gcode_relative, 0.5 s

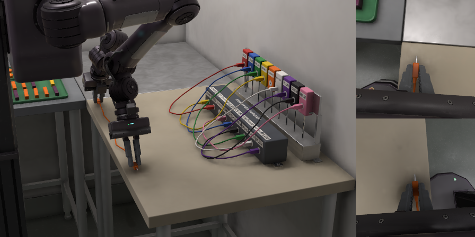R 252 -134 26, 0 -47 -88, -100 0 0, 11. L 262 377 24, 1 47 -88, 100 -2 0, 11. Base. Camera -131 -1575 812, 31 86 -40, 94 -34 0

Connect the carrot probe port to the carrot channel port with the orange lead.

T1 G91 G1 X66.8 Y19.3 Z70.3 A0.1 B-0.1 C15.3 S0.0
T2 G91 G1 X40.1 Y-48.4 Z46.8 A0.2 B-0.2 C-15.4 S0.0
